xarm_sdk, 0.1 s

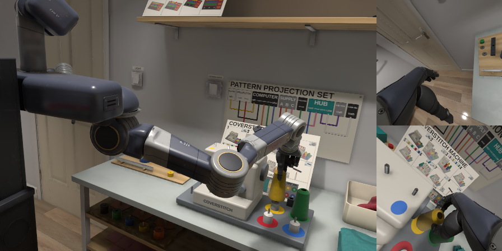R 484 -633 172, 1 0 -100, 100 -9 1, 34, tips 15 23 124, 24 72 125, 6 71 125, -10 43 56, -22 41 51. L 488 270 251, 0 0 -100, -86 -50 0, 96, tips 15 12 123, 21 -106 124, 4 -106 125, -13 -107 122, -28 -104 102. Base. Camera -527 -616 579, 92 31 -25, 34 -94 6
right.set_servo_cartesian([483.9, -632.9, 172.0, 179.5, -0.1, 84.7])
right.set_gripper_position(298)
right.move_thumb(14.9, 23.0, 124.0)
right.move_index(24.1, 72.3, 125.0)
right.move_middle(6.2, 71.0, 124.8)
right.move_ring(-10.1, 43.1, 55.9)
right.move_little(-21.8, 41.4, 50.6)
left.set_servo_cartesian([488.3, 269.9, 251.2, -180.0, 0.0, -59.9])
left.set_gripper_position(850)
left.move_thumb(15.1, 12.0, 123.1)
left.move_index(21.1, -105.7, 124.2)
left.move_middle(4.0, -106.2, 125.3)
left.move_ring(-12.6, -106.9, 121.5)
left.move_little(-28.2, -104.4, 102.2)
base.move(0.0, 0.0, 0.0)

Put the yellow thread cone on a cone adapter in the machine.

right.set_servo_cartesian([483.0, -632.6, 149.9, 179.6, -0.1, 84.7])
right.set_gripper_position(170)
right.move_thumb(16.8, 44.5, 118.1)
right.move_index(22.6, 60.0, 122.2)
right.move_middle(6.3, 61.0, 121.0)
right.move_ring(-10.2, 43.4, 55.7)
right.move_little(-21.5, 41.4, 50.6)
left.set_servo_cartesian([488.5, 269.8, 251.2, -180.0, 0.0, -59.9])
base.move(-0.2, -0.1, 0.0)
